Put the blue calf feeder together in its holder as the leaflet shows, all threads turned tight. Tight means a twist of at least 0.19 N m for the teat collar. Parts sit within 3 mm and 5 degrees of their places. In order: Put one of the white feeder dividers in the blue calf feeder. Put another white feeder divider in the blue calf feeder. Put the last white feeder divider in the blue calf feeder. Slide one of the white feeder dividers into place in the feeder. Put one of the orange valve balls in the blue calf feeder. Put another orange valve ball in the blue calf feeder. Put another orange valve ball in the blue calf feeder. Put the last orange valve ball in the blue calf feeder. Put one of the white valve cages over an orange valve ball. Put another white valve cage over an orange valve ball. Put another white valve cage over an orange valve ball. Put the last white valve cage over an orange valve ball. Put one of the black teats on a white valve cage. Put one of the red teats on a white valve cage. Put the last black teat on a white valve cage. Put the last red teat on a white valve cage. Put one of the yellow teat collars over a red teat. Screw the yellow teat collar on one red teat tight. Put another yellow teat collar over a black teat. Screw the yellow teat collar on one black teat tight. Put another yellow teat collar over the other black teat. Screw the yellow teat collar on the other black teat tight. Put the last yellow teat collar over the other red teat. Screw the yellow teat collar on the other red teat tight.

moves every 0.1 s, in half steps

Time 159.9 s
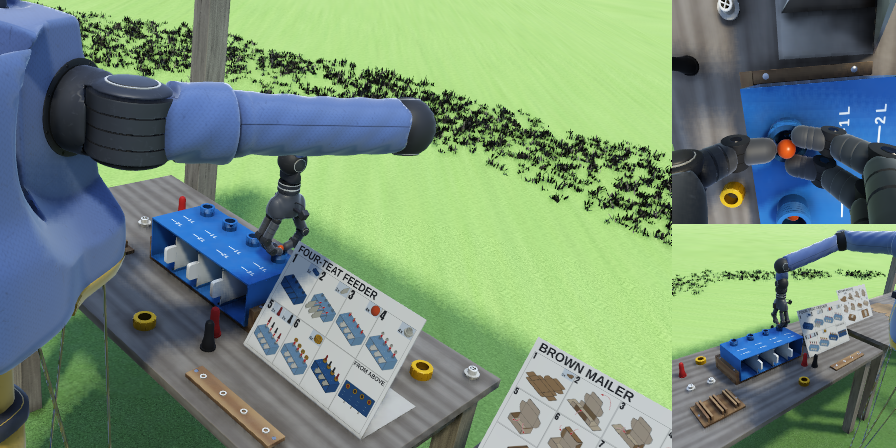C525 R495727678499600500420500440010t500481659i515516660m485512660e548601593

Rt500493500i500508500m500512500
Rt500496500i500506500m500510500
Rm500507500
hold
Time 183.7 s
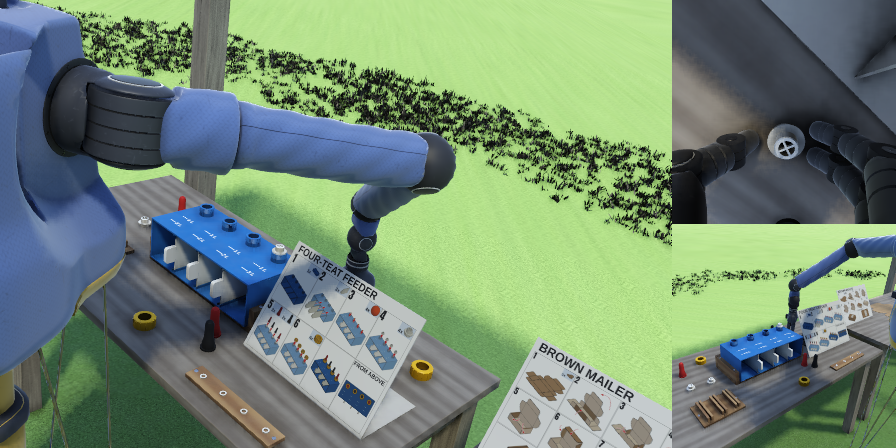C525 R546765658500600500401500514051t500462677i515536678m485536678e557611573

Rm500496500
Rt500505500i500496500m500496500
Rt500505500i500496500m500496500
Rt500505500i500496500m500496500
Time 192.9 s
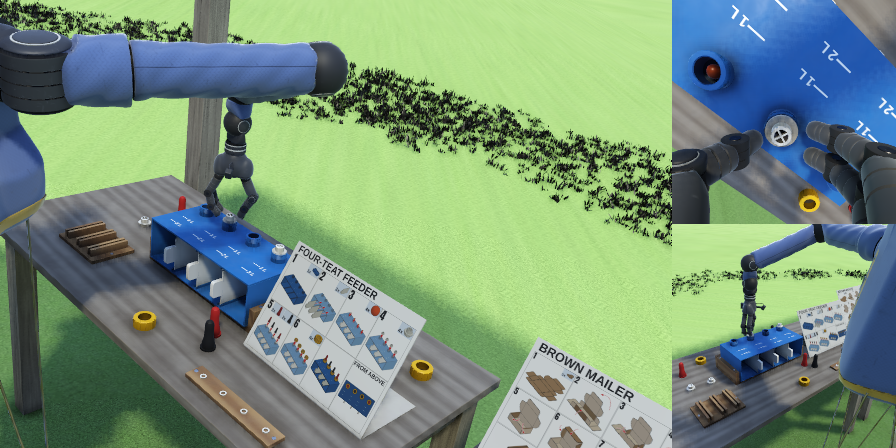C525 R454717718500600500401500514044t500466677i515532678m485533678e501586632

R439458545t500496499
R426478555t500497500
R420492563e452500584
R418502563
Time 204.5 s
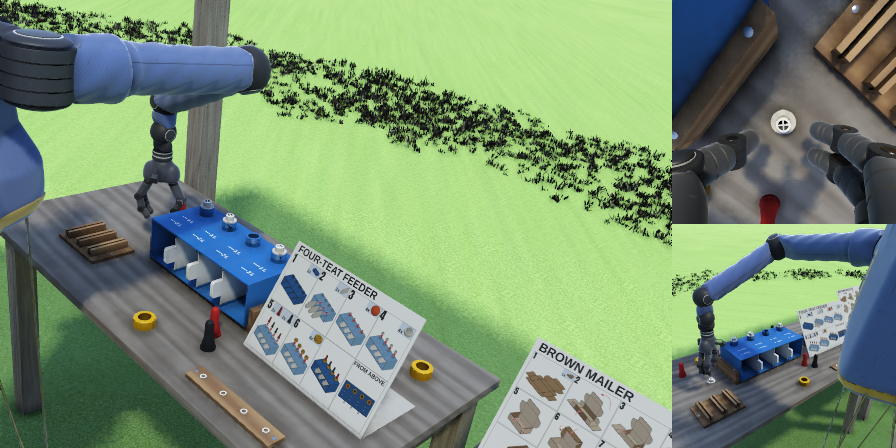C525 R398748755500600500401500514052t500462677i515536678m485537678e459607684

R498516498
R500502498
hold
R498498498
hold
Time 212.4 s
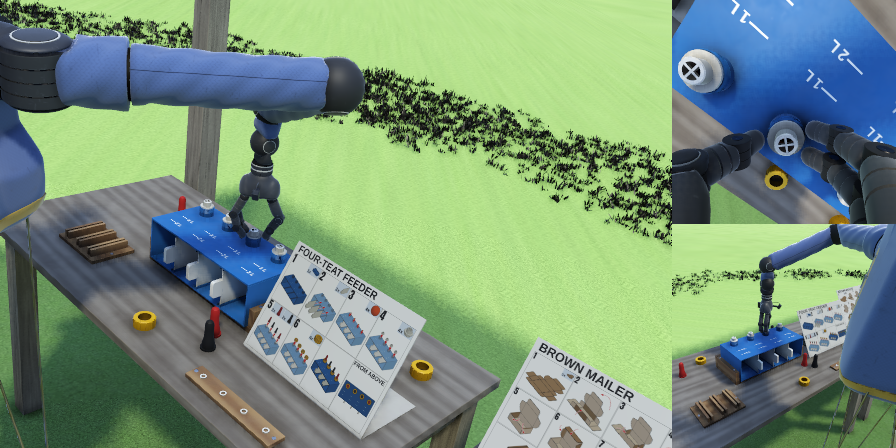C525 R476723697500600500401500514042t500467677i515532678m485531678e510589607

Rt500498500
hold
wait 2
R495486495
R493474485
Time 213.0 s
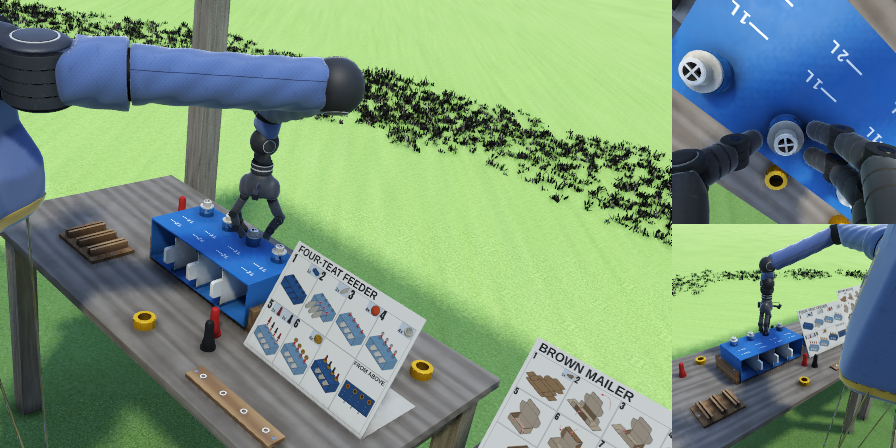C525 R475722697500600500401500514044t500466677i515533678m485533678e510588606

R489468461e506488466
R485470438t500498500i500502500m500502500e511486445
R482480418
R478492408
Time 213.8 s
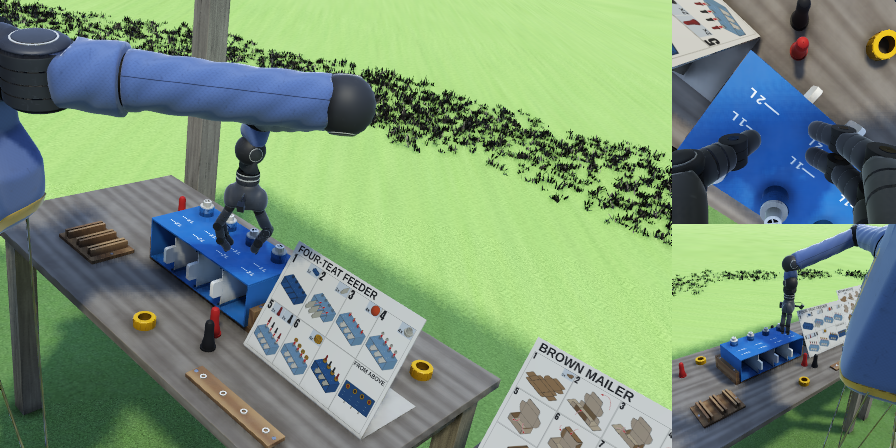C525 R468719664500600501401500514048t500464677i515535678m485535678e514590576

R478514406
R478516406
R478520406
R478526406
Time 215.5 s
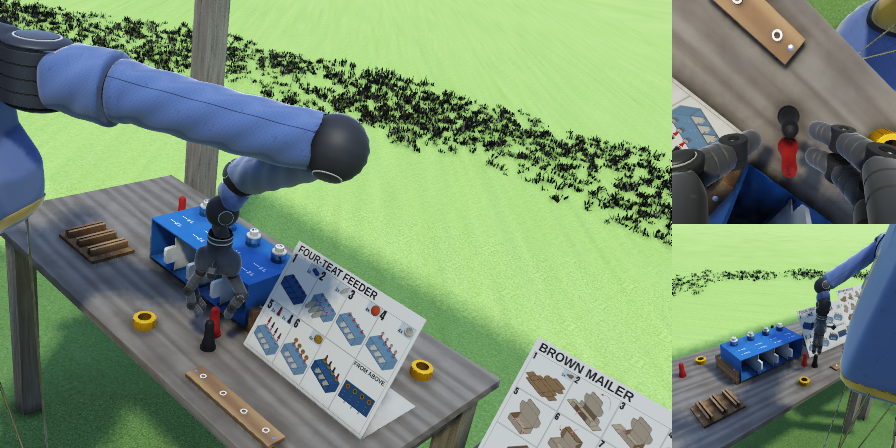C525 R459740620500600500401500514048t500464677i515535678m485535678e511599543

hold
R496498501
hold
hold
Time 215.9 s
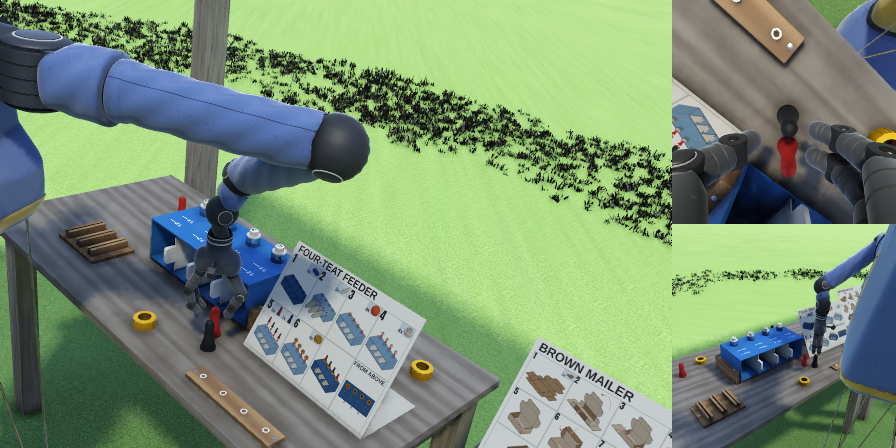C525 R459741621500600500401500514048t500464677i515535678m485535678e511599544

R498496498
R496502499
R494512499
R494526501
R492540501
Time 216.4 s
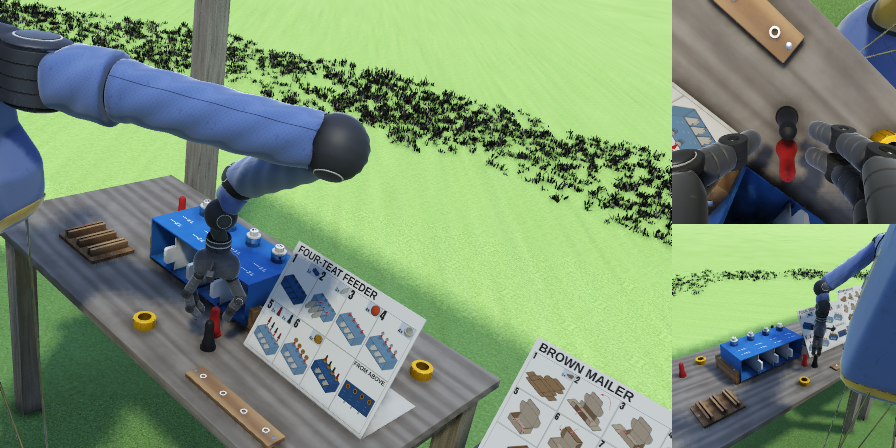C525 R458744621500600500401500514048t500464677i515535678m485535678e512600546

R494550501e503518520
R496556499e502522522
R495558497
R496550499
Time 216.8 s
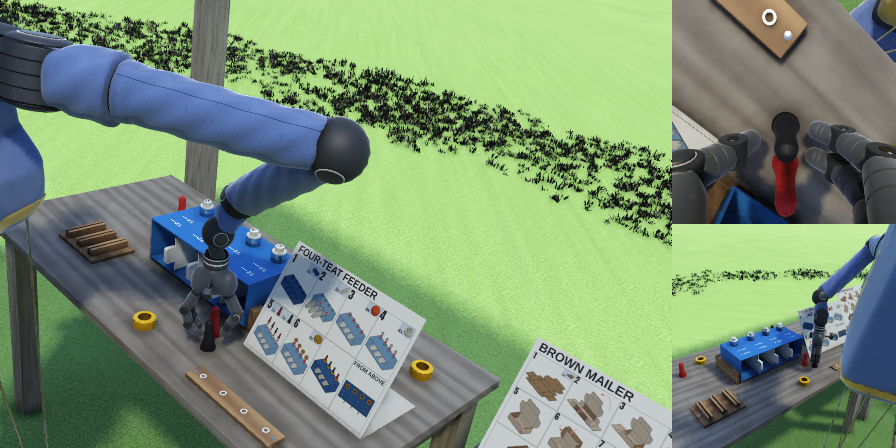C525 R458756621500600500401500514048t500464677i515535678m485535678e513604554

R498538500e499520508
R498524498
R499510496
R498500498
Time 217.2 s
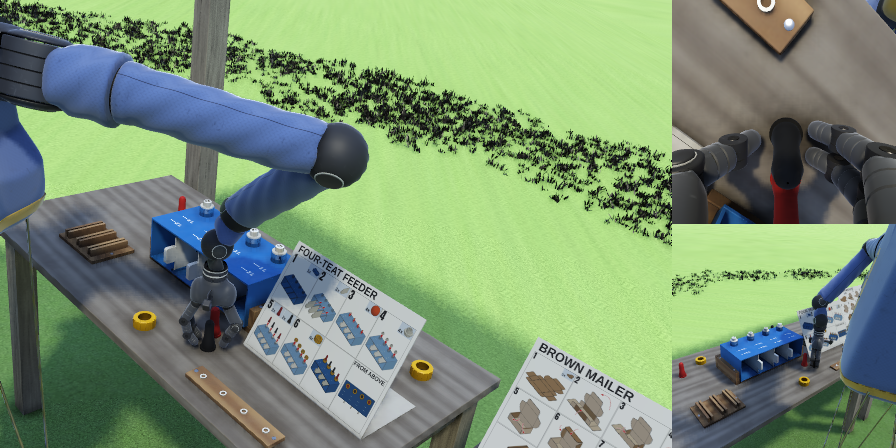C525 R458763621500600500401500514048t500464677i515535678m485535678e513607556

hold
hold
Rt500502500i500497500m500498500
Rt500505500i500495500m500495500
Ri500495500
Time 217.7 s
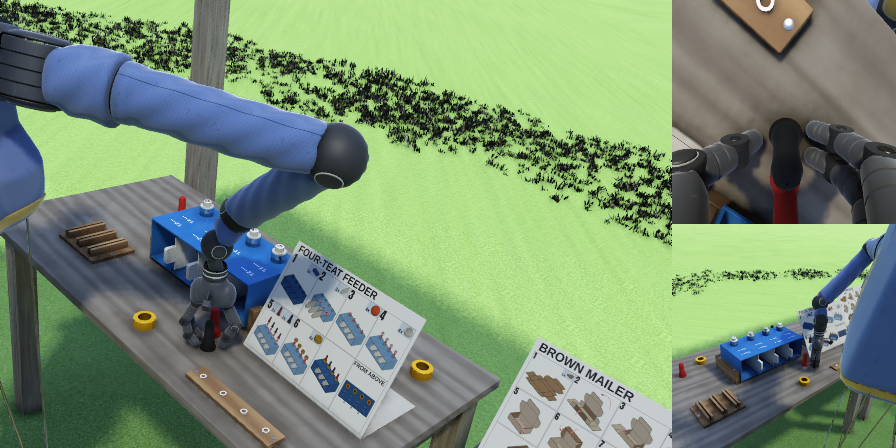C525 R458763621500600500401500514042t500467677i515531678m485532678e513607556

Rt500505500i500495500m500495500
Rt500505500i500495500m500495500
Rt500505500i500495500m500495500
Rt500505500i500495500m500495500
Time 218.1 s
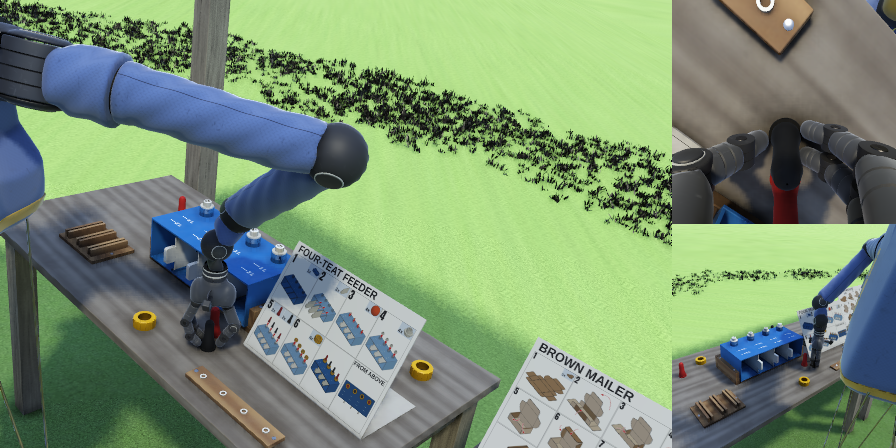C525 R458763621500600500401500514030t500473677i515526678m485526678e513607556

Rt500505500i500495500m500495500
Rt500505500i500495500m500495500
Rt500505500i500495500m500495500
Rt500499500i500500499m500495500
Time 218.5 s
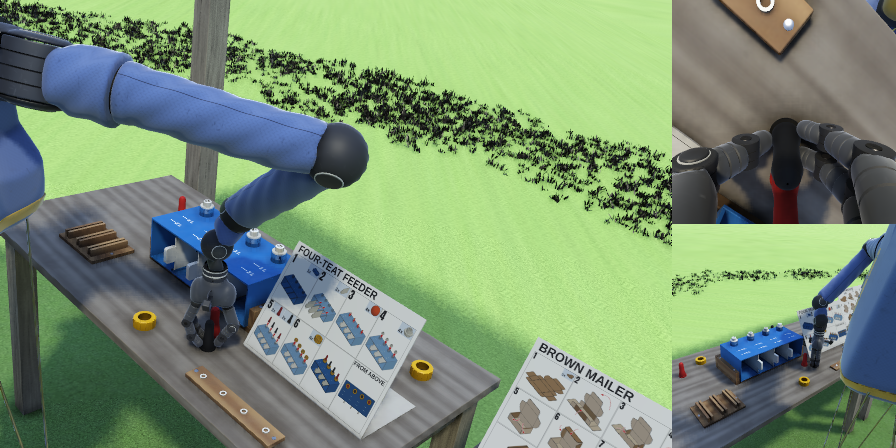C525 R458763621500600500401500514022t500477677i515522679m485521678e513607556

Rt500501500i500498500m500499500
Rt500504498i500496499m500499499
Rt500507498m500499499
Rt500505498i500497499
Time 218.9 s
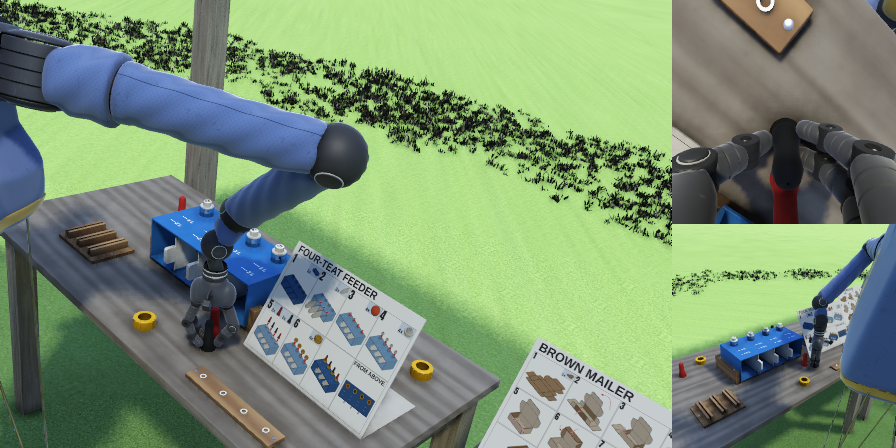C525 R458763621500600500401500514021t500477676i515522678m485521678e513607556

Rt500504499
Rt500504499i500496499m500497499
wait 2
R498484500
R498464500t500505499
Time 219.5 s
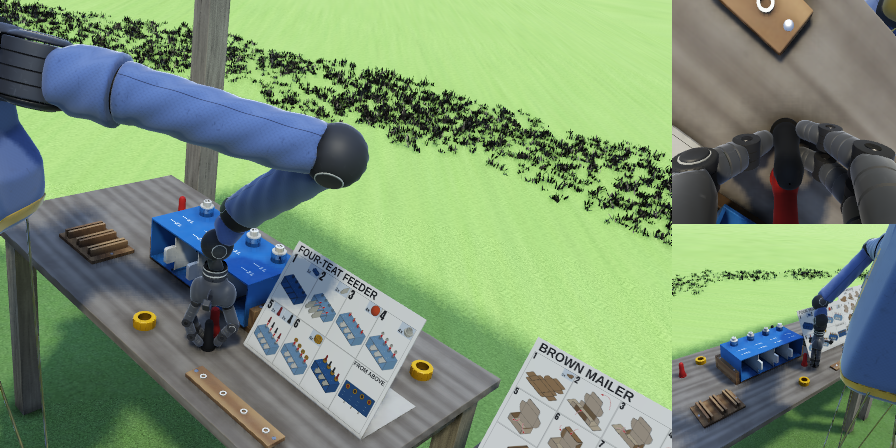C525 R458762621500600500401500514021t500478676i515522678m485520678e513607555

R498438500
R499416506i500495498
R500404512t500505498m500497499
R501402520i500494498m500496499
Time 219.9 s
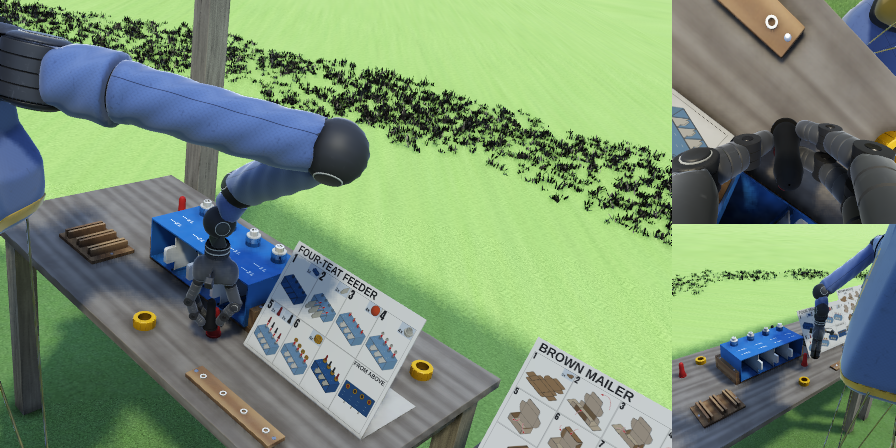C525 R458748622500600501401500514020t500478677i515521678m485520678e512602547

R506406533t500506498
R508410545
R510416557t500505498
R512424567
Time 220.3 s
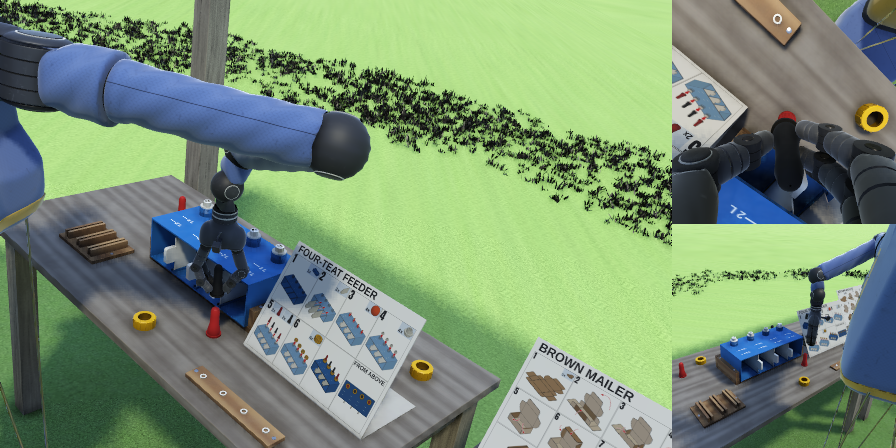C525 R460726631500600501401500514019t500479676i515521678m485520678e512599547

R515434577e510486555
R516446582e509484565
R518454592
R517464597
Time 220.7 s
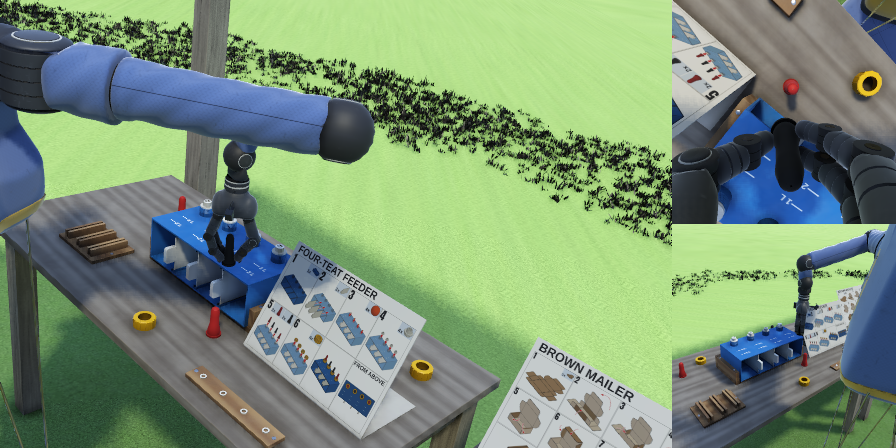C525 R464715649500600500401500514019t500479676i515521678m485520678e514596561

R518474594
R518478594
R518480594e500490581
R519482596e498484580
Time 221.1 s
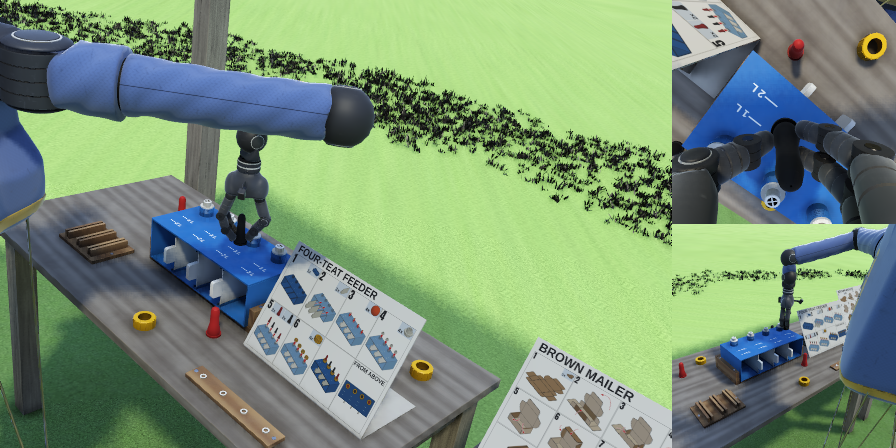C525 R469710670499600500401500514019t500479676i515521678m485520678e514594579

R517482597
R516482595
R518482590e489474575
R517482584e486468573
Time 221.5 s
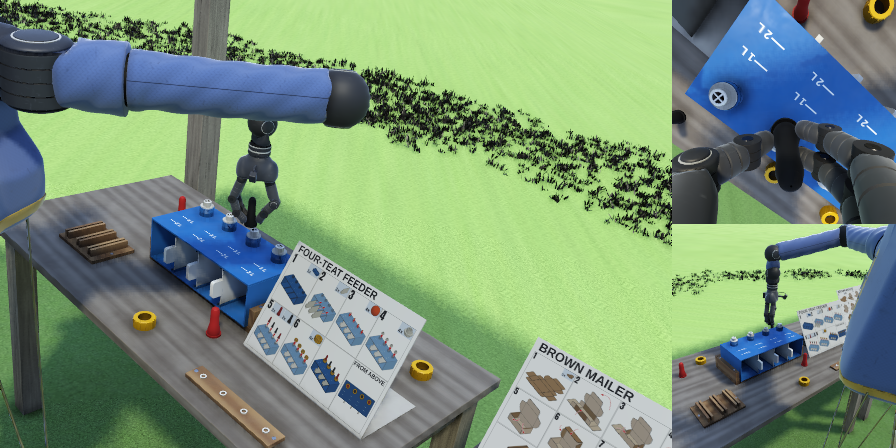C525 R473708692499600500401499514019t500479676i515521678m485520678e512590597

R511484561
R507490539
R503494516
hold
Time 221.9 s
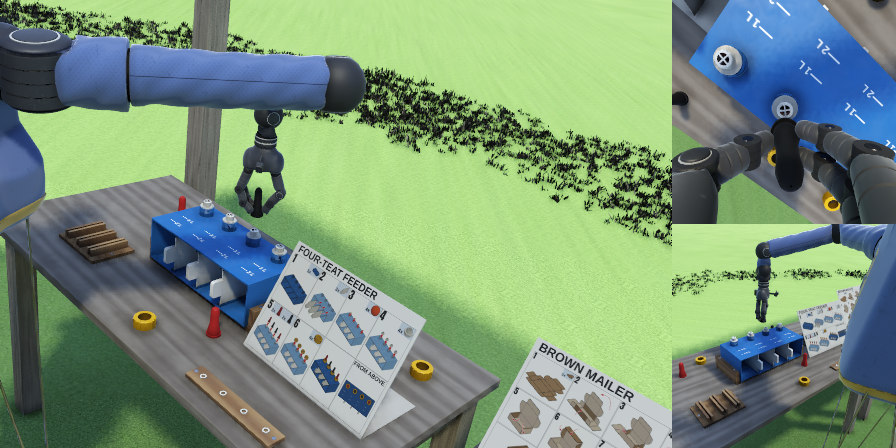C525 R476706702500600500401500514019t500479676i515521678m485520678e510587605

R496496499
hold
hold
hold
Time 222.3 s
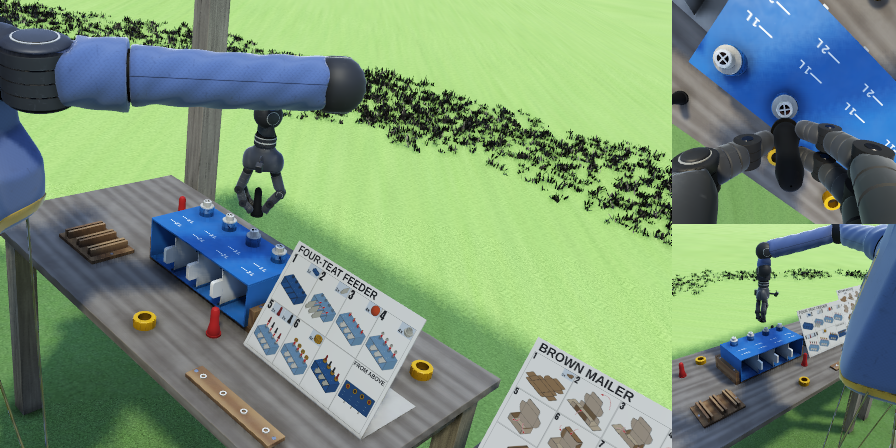C525 R476706702500600500401500514019t500479676i515521678m485520678e510587605

R499504492
R497512484502500502500
R498524478505500503500
R499534474505500505500
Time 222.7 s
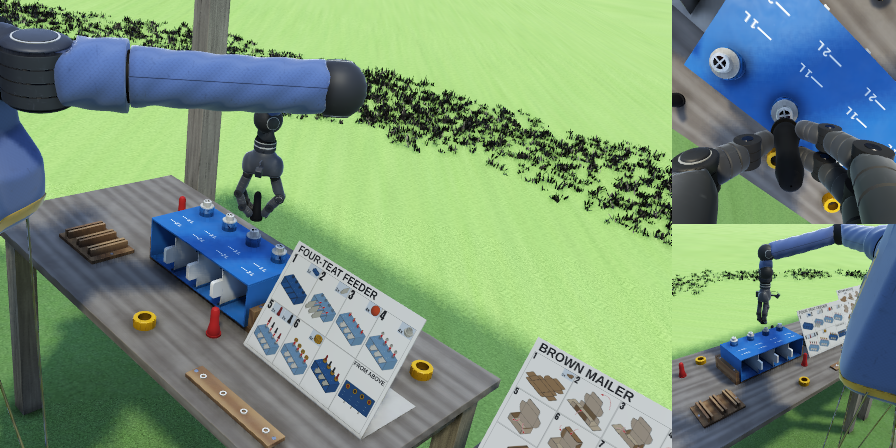C525 R476709699499600502401499514019t500479676i515521678m485520678e511589602

R499536480
R498530488502500502500
R497524496
R496518499502500500500
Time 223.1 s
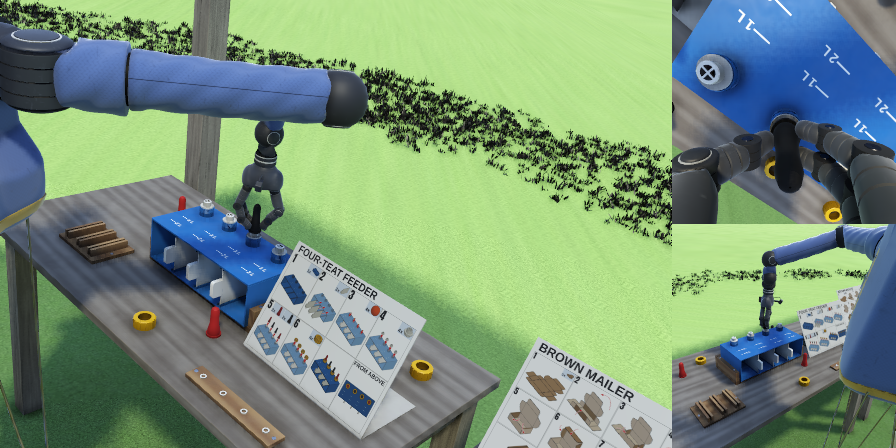C525 R476716697497600503401496514019t500479676i515521678m485520677e512593599

R496516499
R497516496e500504502
hold
R498496498
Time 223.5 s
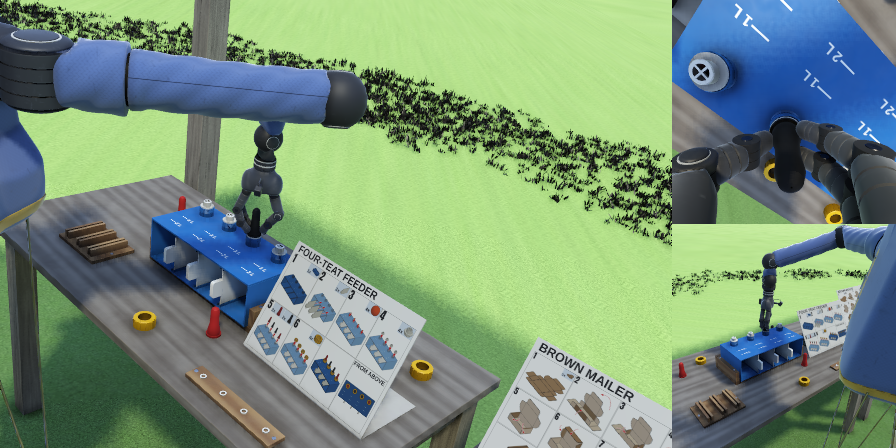C525 R476719697497600504401496514020t500478676i515522678m485520678e512593599

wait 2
Rt500503499i500497499m500498499
Rt500501500i500499500m500499500
Rt500499500i500501500m500502500
Rt500497500i500503500m500503500
Rt500496500i500504500m500504500
Rt500491500i500508500m500509500
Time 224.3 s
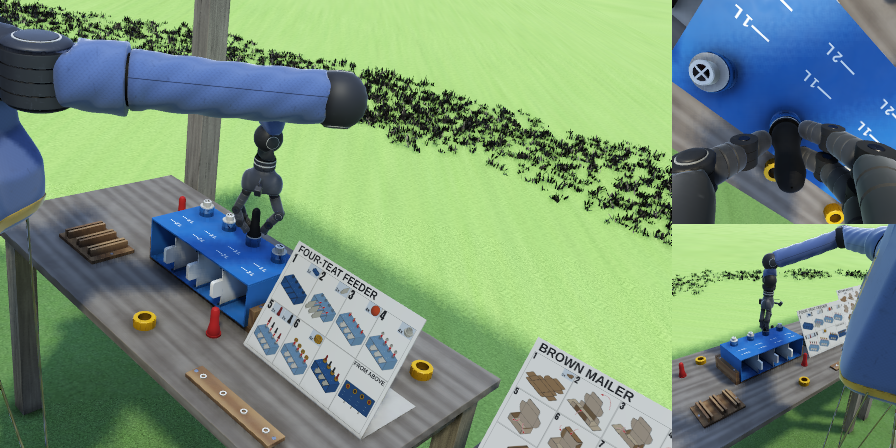C525 R476719697497600504401496514026t500475676i515525678m485523678e512593599

Rt500489500i500510500m500512500
hold
hold
Rm500502500
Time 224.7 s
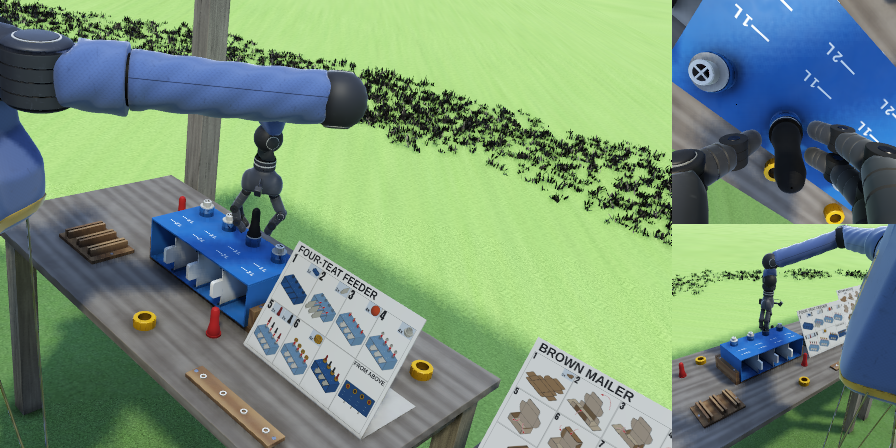C525 R476719697497600504401496514047t500464676i515534678m485534678e512593599

R498488500
R498472500
R495450497
R495424493
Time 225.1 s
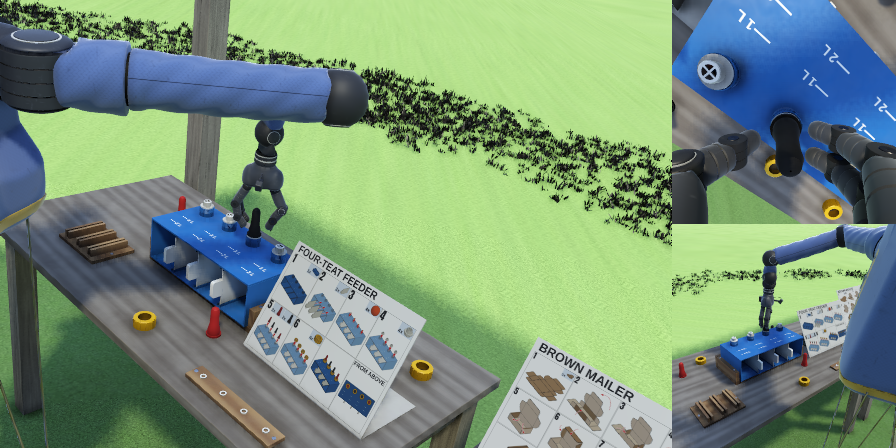C525 R476713697497600504401496514048t500464676i515535678m485534678e512591597

R490418479
R486434456498502500500e505480459
R478464431e507486444
R473496413498504498500
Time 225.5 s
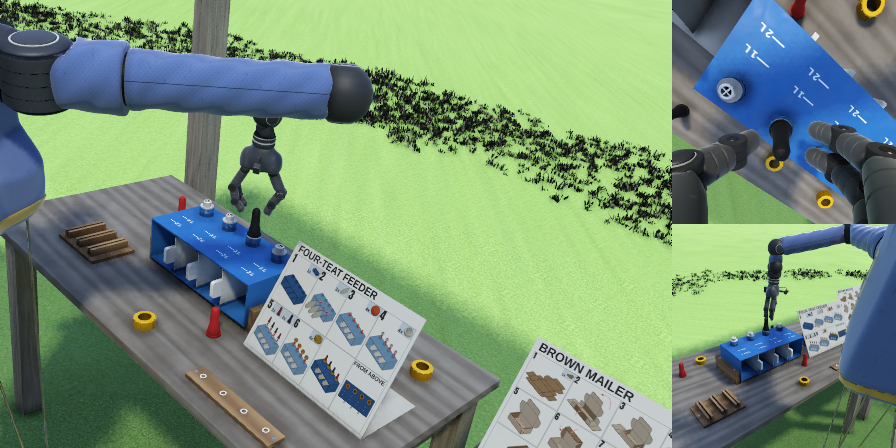C525 R473700688497600504401496515048t500464676i515535678m485534678e513587588

R471518402498504498500
R470532398496504499500
R471534402496504499500
R469540404498504498500
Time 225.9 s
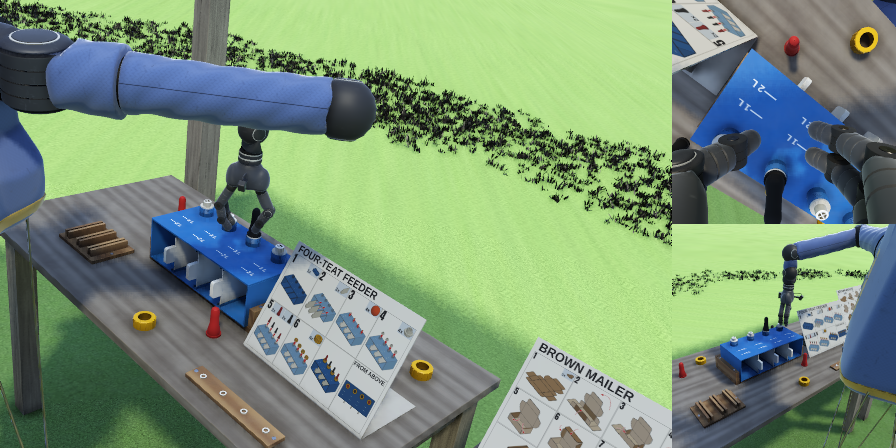C525 R467706666499600502402498518048t500464676i515535678m485534678e514591573

R470546408498504498500
R472552411e496516442
R475562417498502500500
R477572427498504500500
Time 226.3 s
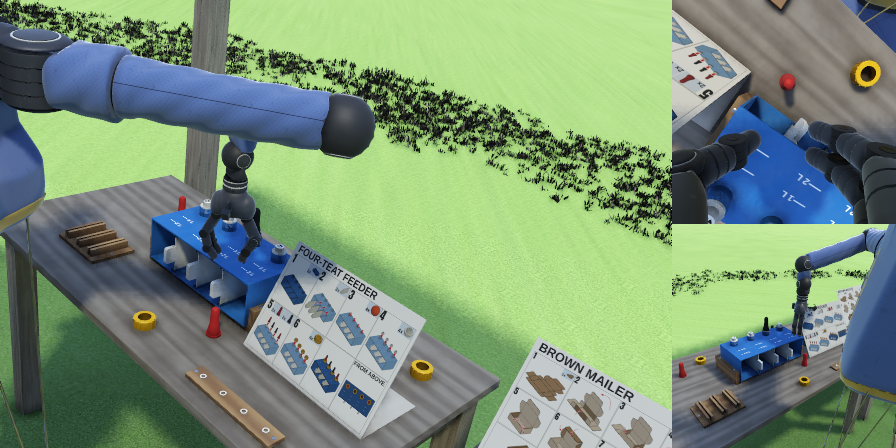C525 R462718647500600501402499520048t500464676i515535678m485534678e514595560

R480582441
R487584458500502500500
R491576469
R493552485
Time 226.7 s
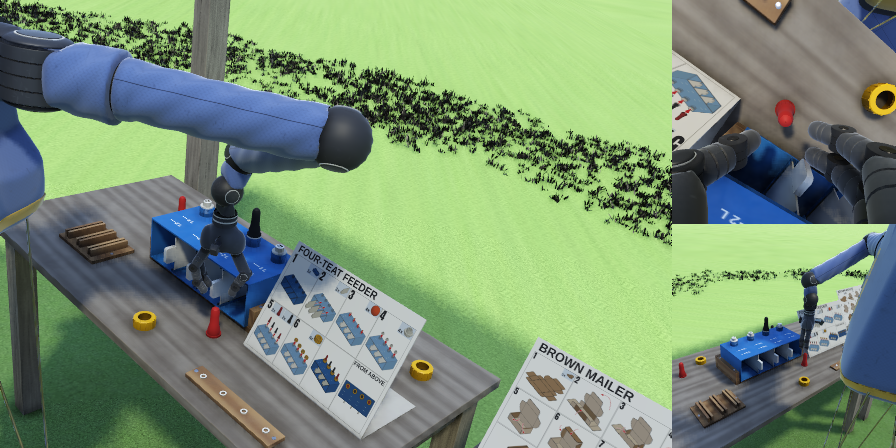C525 R459737637500600500402500522048t500464676i515535678m485534678e513600559

R495528493
hold
R498498498
hold
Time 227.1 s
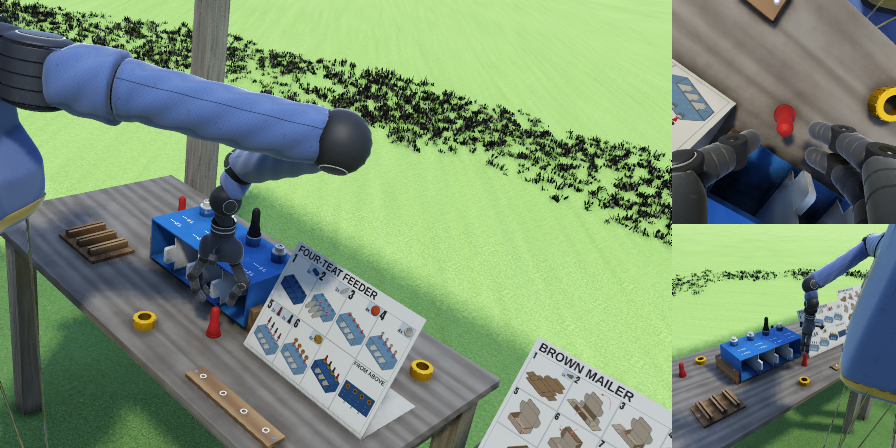C525 R459741636500600500402500522048t500464676i515535678m485534678e513601559

hold
R498508500e499496508
R498520500e500500512
R498534500500500498500
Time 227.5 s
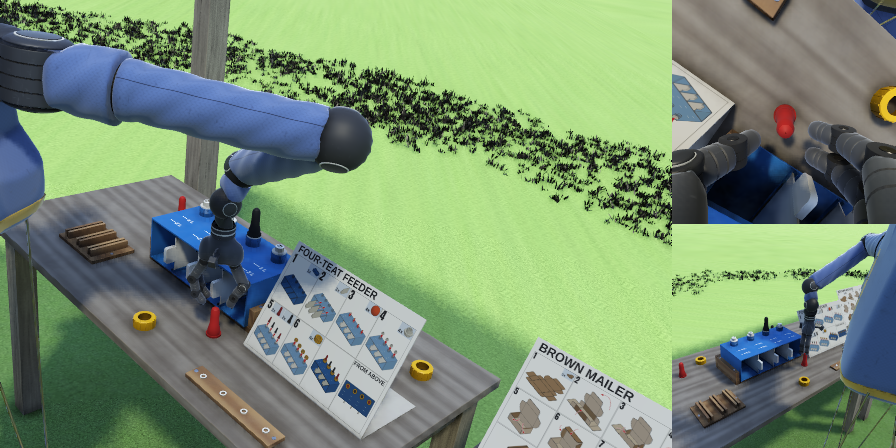C525 R459743636500600500402500522048t500464676i515535678m485534678e514601561

R498550498
R498558498500500500500
R498556498
R498552498
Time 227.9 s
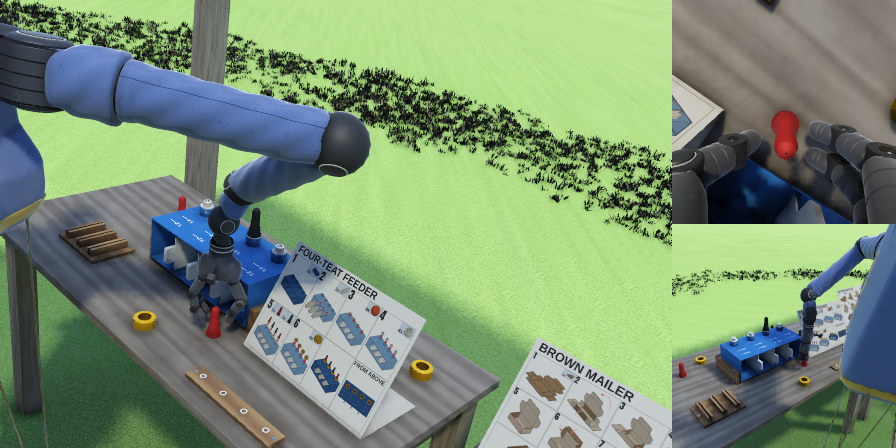C525 R459756636500600500402500522048t500464676i515535678m485534678e514606567

R498542498
R496528499
R498514498
hold
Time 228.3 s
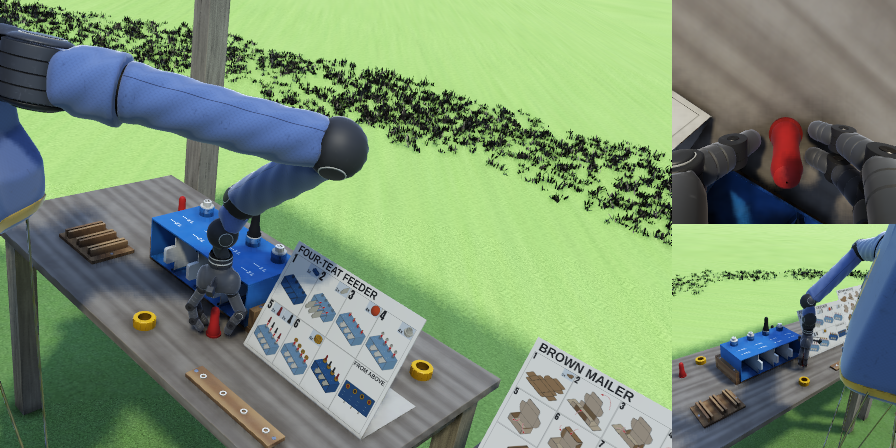C525 R459763636500600500402500522048t500464676i515535678m485534678e513609571

R498498498
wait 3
Rt500504500i500495500m500496500
Rt500505500i500494500m500495500
hold
